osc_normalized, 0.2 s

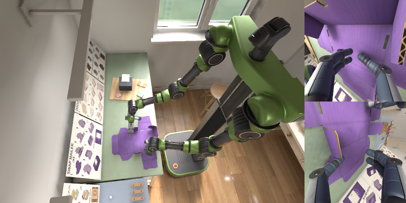R 585 -83 52, 18 77 -61, -6 62 78, 52, tips 0 -36 146, 12 34 147, -12 34 147. L 468 31 25, 8 -58 -81, 16 81 -56, 11, tips 0 14 145, 12 -14 147, -12 -14 147. Base. Camera 591 453 1387, -15 -51 -85, -98 18 6

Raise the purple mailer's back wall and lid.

[-0.044, 0.001, 0.009, 0.005, -0.012, -0.001, 0.17, 0.000, 0.000, 0.000, 0.000, 0.000, 0.000, 0.000, 0.000, 0.000, 0.000, 0.000, 0.000, 0.000, 0.000, 0.000, 0.42, 0.000, 0.000, 0.000, 0.000, 0.000, 0.000, 0.000, 0.000, 0.000, 0.000, 0.000, 0.000]
